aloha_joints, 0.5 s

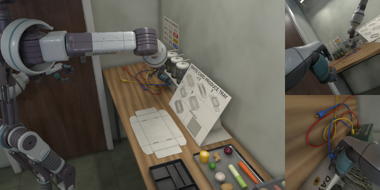R joints 101 55 -123 81 55 -30 -12, 785 -510 846, 27 -63 -73, 61 70 -38, 1, tips 26 46 132, 27 80 134, 9 56 78. L joints -10 24 -3 130 70 -31 -47, 475 111 928, 54 -47 -70, -54 46 -71, 16, tips 24 -32 133, 26 -84 135, 8 -54 93. Torso joints 538. Base. Camera -654 -1138 1730, 73 44 -53, 48 -87 -6
[-0.168, 0.416, -0.053, 2.275, 1.214, -0.540, -0.822, 0.14, 0.024, -0.032, 0.133, 0.026, -0.084, 0.135, 0.008, -0.054, 0.093, 1.759, 0.953, -2.150, 1.411, 0.952, -0.517, -0.212, 0.01, 0.026, 0.046, 0.132, 0.027, 0.080, 0.134, 0.009, 0.056, 0.078, 0.538, 0.000, 0.000, 0.000]

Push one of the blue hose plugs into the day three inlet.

[-0.168, 0.414, -0.053, 2.274, 1.211, -0.541, -0.820, 0.13, 0.024, -0.032, 0.133, 0.026, -0.083, 0.134, 0.008, -0.054, 0.093, 1.757, 0.954, -2.150, 1.408, 0.961, -0.517, -0.219, 0.03, 0.026, 0.044, 0.132, 0.027, 0.081, 0.134, 0.009, 0.056, 0.078, 0.539, 0.000, 0.000, 0.000]
